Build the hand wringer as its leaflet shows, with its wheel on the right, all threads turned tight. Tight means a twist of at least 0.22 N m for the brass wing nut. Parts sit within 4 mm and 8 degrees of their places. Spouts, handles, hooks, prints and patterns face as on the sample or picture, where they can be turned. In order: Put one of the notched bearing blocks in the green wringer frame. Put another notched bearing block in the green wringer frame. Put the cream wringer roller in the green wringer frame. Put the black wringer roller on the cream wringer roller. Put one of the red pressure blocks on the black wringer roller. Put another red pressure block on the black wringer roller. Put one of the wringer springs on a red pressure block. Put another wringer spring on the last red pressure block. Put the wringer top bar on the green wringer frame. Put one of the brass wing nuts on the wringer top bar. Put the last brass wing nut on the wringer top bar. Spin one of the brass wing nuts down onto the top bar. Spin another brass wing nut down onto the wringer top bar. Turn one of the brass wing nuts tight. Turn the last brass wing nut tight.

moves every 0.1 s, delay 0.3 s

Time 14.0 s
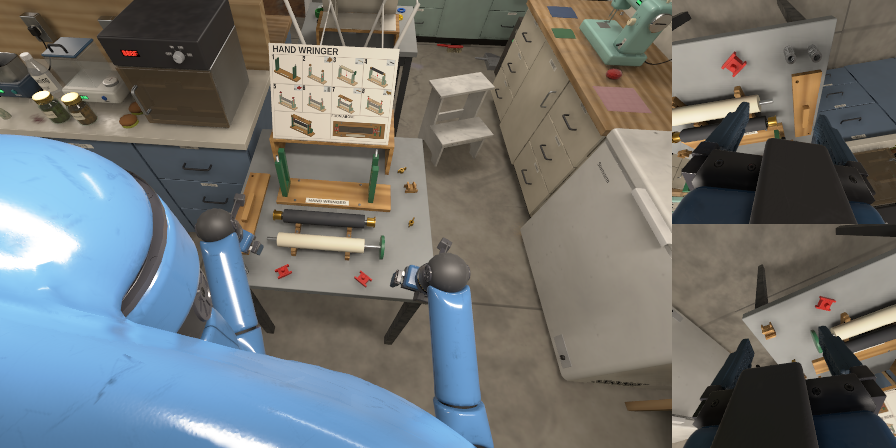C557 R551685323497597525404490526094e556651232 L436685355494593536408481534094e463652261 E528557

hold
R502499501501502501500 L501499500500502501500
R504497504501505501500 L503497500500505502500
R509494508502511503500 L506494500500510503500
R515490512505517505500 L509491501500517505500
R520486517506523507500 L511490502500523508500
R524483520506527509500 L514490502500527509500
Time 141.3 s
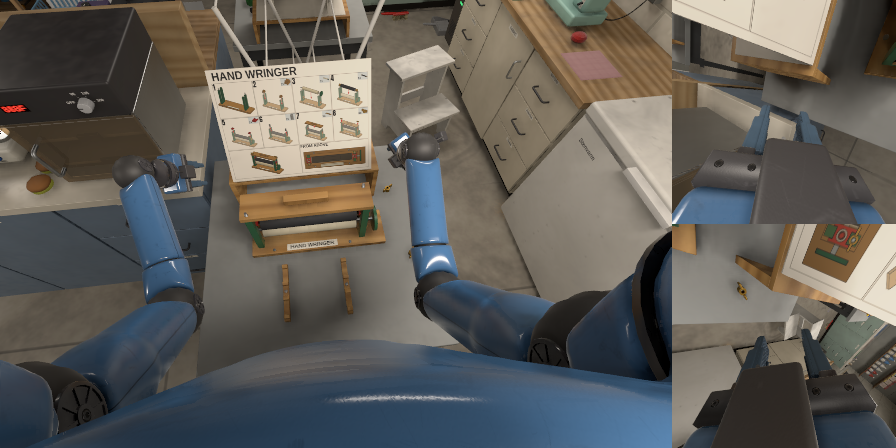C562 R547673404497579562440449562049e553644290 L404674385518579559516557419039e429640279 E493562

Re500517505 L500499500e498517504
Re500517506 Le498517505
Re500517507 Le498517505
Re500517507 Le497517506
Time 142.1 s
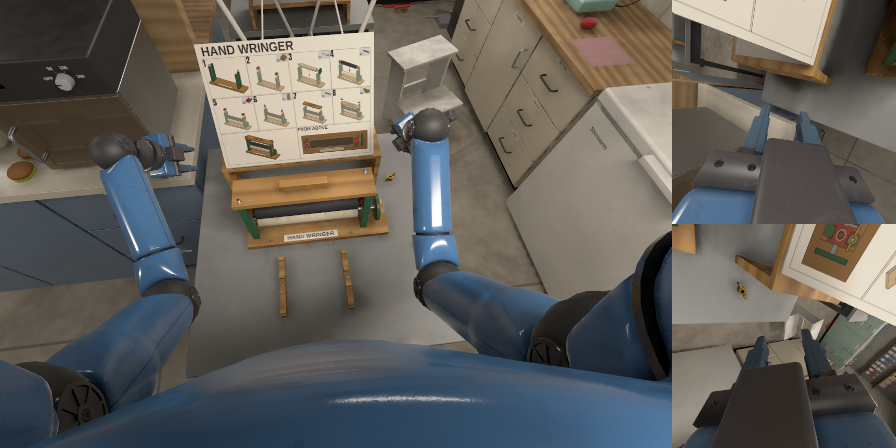C562 R547656404497579562440449562049e552642295 L404656385518579559516557419039e427638283 E493562

Re500515509 Le497515507
Re500515509 Le497515507
Re500515509 Le497515507
Re500514510 Le497514507
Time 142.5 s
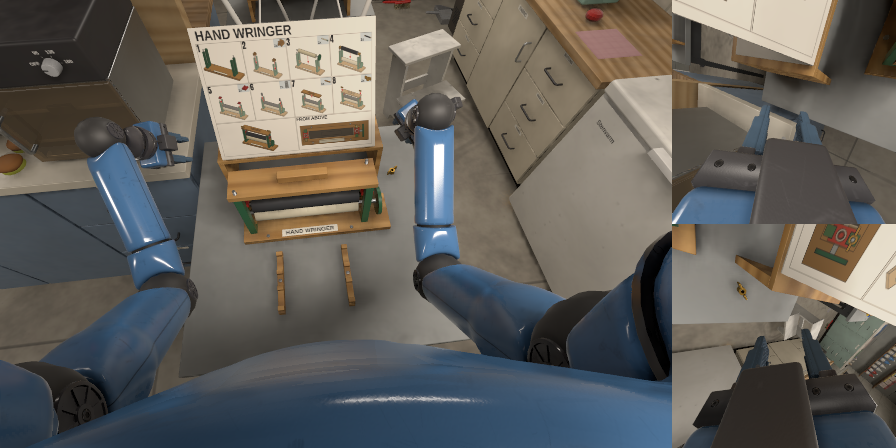C562 R547648404497579562440449562049e552640298 L404648385518579559516557419039e426636285 E493562

Re500514510 Le496514508
Re500514510 Le496514508
Re500514511 Le496514508
Re500513511 Le496513509
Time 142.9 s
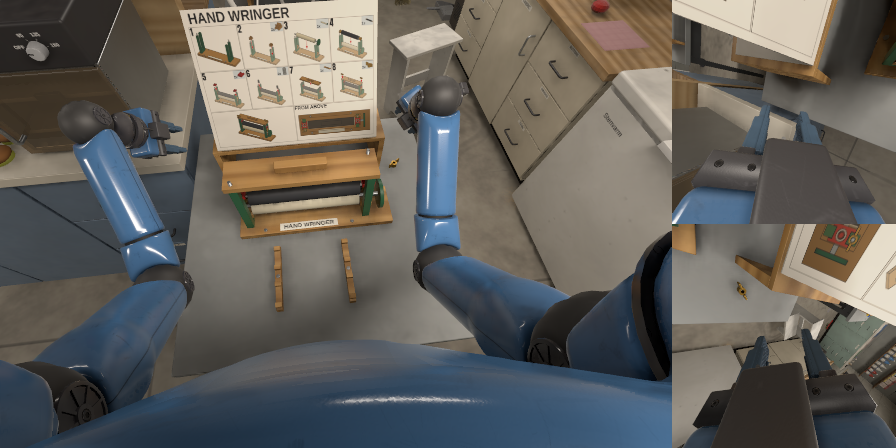C562 R547639404497579562440449562049e552637302 L404639385518579559516557419039e424633288 E493562

Re500513511 Le496513508
Re500512511 Le496512509
Re500512511 L500500500e496512508
Re500511511 Le496512508
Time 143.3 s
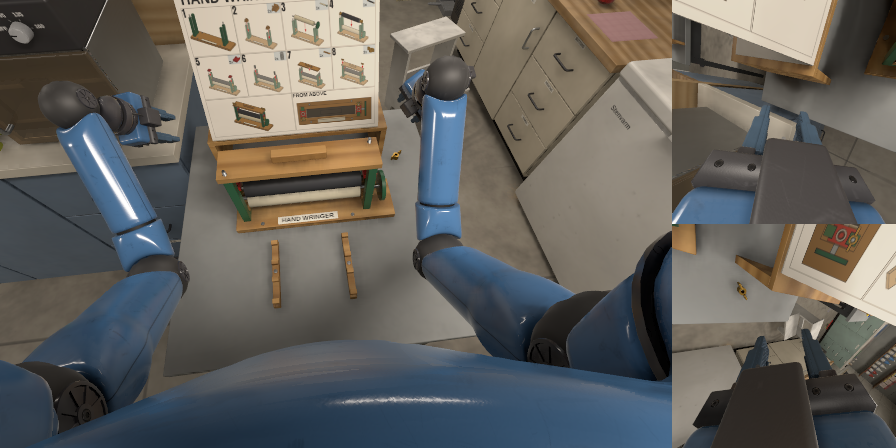C562 R547630404497579562440449562049e552634306 L404630385518579559516557419039e422630292 E493562

Re500511511 Le496511509
Re500511511 Le496511509
Re500509509 Le497509507
Re500507508 Le497507506
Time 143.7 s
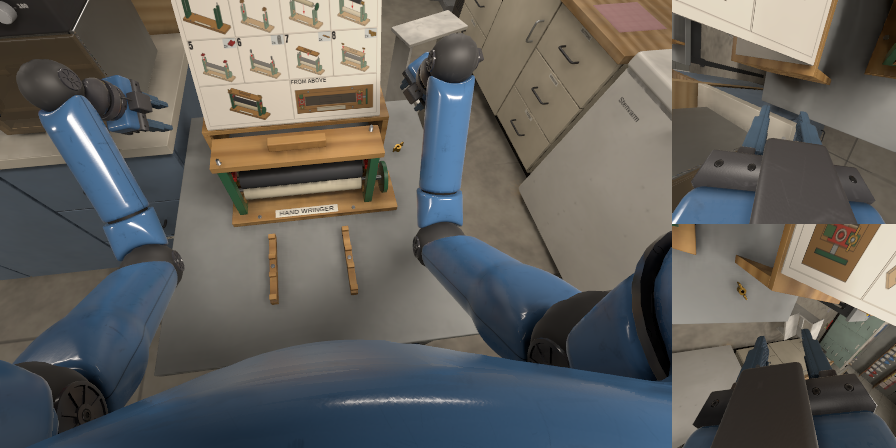C562 R547621404497579562440449562049e552631311 L404621385518579559516557419039e421627296 E493562

R500500500e500506506 Le498506505
Re500506505 Le498506504
Re500505505 L500500500e498505504
Le499504503
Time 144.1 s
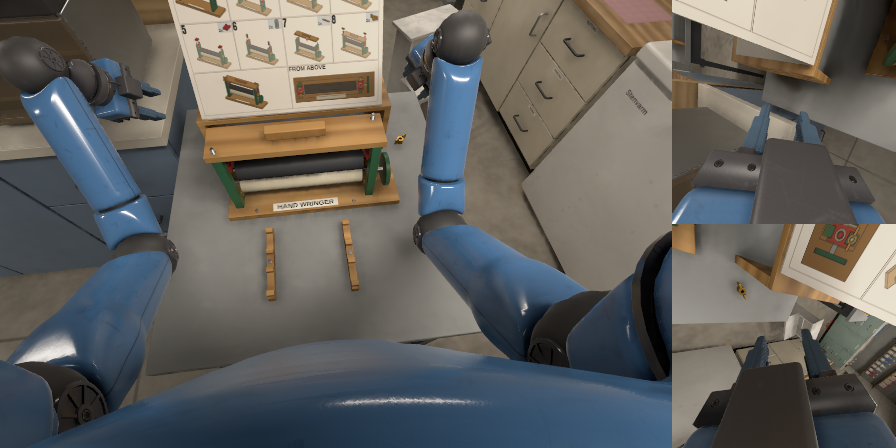C562 R547612404497579562440449562049e551627316 L404613385518579559516557419039e419623300 E493562

hold
Re500503502 Le499503502
hold
hold
